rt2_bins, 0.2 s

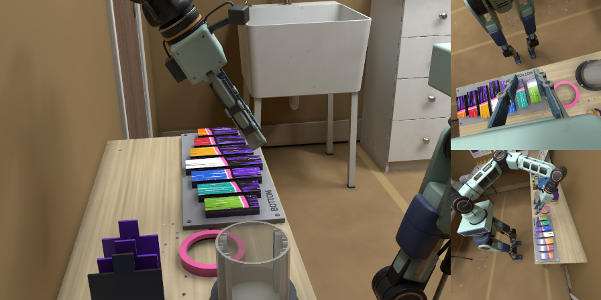R 468 10 155, -50 4 -86, 9 100 -1, 43. Base. Camera 631 745 457, -15 -90 -41, -98 18 -4

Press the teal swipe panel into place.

1 128 128 128 128 128 128 175 128 128 128
